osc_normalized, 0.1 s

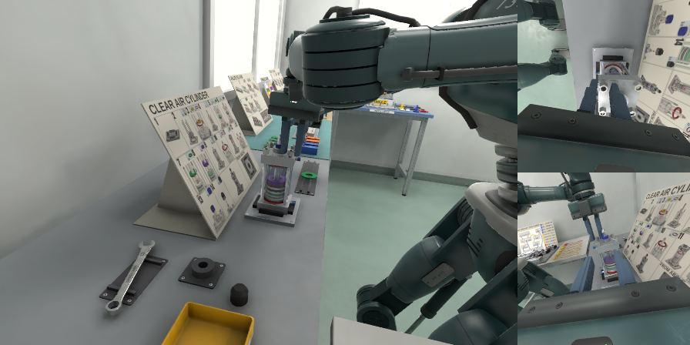R 424 -256 967, 12 99 -1, 99 -12 0, 34. L 420 -36 952, 1 1 -100, 97 -23 1, 21. Base. Camera 376 608 1143, 16 -92 -37, -98 -20 7

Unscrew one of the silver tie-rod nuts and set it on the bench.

[0.000, 0.000, 0.000, 0.000, 0.000, 0.000, 0.38, 0.000, 0.000, 0.000, 0.003, 0.007, -0.329, 0.62, 0.000, 0.000, 0.000]
